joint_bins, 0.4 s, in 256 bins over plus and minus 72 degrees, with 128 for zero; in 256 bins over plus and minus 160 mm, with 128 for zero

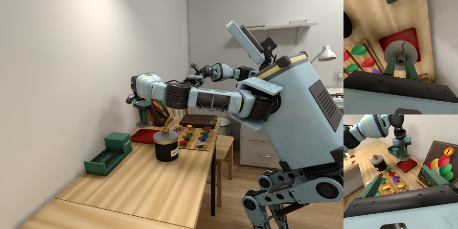R joints 128 17 -82 86 -62 33 -26, 559 150 236, 9 93 -35, 99 -10 0, 110. L joints -38 130 75 66 101 -93 -82, 612 441 107, 0 0 -100, 99 -11 0, 25. Torso joints 294. Base. Camera -220 1064 479, 67 -67 -32, -72 -69 -6

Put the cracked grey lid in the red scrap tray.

128 128 128 128 128 128 128 255 123 128 125 132 127 137 139 1 128 128 128 128
